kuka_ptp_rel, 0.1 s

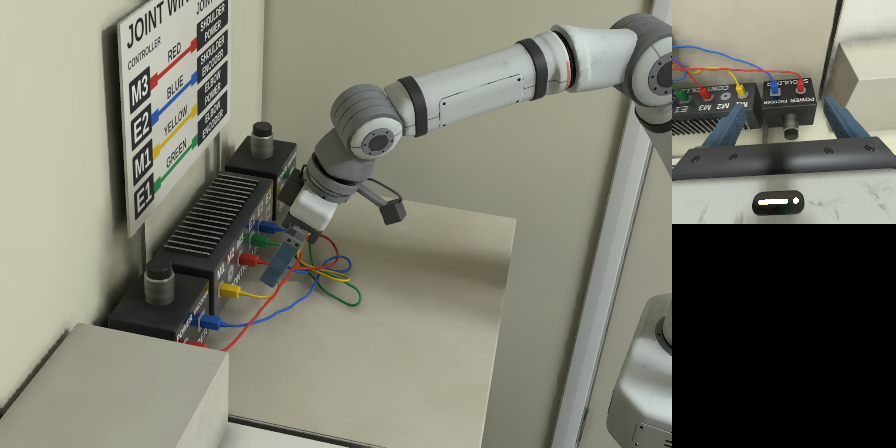R joints -44 31 73 -15 55 38, 591 440 194, 41 9 -91, -22 98 0, 94. Torso joints 380. Camera 103 1393 868, 35 -79 -50, -90 -43 6

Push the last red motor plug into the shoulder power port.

PTP_REL {A1 -0.01, A2 -0.17, A3 0.24, A4 -0.03, A5 -0.17, A6 0.03}
GRIP(109.7)
